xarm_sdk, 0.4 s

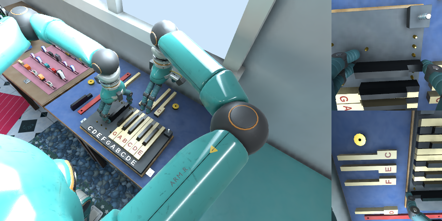R 539 -37 116, -1 0 -100, -100 -3 1, 126, tips 0 -89 136, 12 88 137, -12 88 138. L 423 74 47, 1 2 -100, 99 -11 0, 92, tips 0 59 145, 12 -47 147, -12 -54 146. Base. Camera 188 -275 619, 50 29 -82, 59 -81 7
right.set_servo_cartesian([539.3, -37.3, 116.2, 179.7, 0.1, -88.4])
right.set_gripper_position(850)
right.move_thumb(0.0, -89.2, 136.3)
right.move_index(11.5, 87.8, 137.4)
right.move_middle(-11.5, 88.3, 137.9)
left.set_servo_cartesian([422.5, 74.5, 47.4, 179.7, -1.1, 83.8])
left.set_gripper_position(623)
left.move_thumb(0.0, 58.9, 145.3)
left.move_index(11.5, -47.2, 146.8)
left.move_middle(-11.5, -54.0, 146.2)
base.move(0.0, 0.0, 0.0)

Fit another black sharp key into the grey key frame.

right.set_servo_cartesian([539.3, -37.4, 116.2, 179.7, 0.1, -88.4])
right.move_thumb(0.0, -88.6, 136.5)
right.move_index(11.5, 88.0, 137.9)
right.move_middle(-11.5, 87.4, 137.7)
left.set_servo_cartesian([422.5, 74.5, 44.4, 179.7, -1.0, 83.8])
left.set_gripper_position(634)
left.move_thumb(0.0, 59.8, 145.5)
left.move_index(11.5, -48.2, 146.8)
left.move_middle(-11.5, -54.7, 146.2)
